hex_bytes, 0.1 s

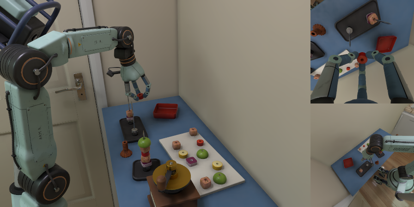R -86 422 947, 19 97 17, 64 -25 72, 22, tips 0 -19 147, 16 9 147, -17 10 146. Base. Camera 605, -2 44 90, 100 5 0

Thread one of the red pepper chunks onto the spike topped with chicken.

91684B7BB8D381F786F37800800800800800800800800800800800800
